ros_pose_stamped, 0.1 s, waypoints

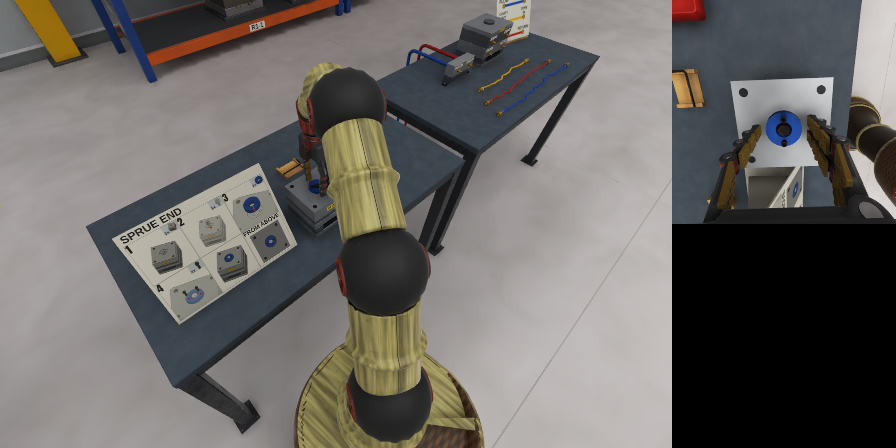R 577 -400 159, 0 0 -100, -99 10 0, 74. Camera 29 129 910, 41 -46 -79, -75 -66 0
pose: {position: {x: 0.5767, y: -0.4002, z: 0.1585}, orientation: {x: 0.669, y: -0.743, z: 0.001, w: 0.001}}
gripper: {position: 0.0742}

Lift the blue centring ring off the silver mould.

pose: {position: {x: 0.5765, y: -0.3998, z: 0.1584}, orientation: {x: 0.671, y: -0.742, z: 0.003, w: 0.001}}
gripper: {position: 0.0482}
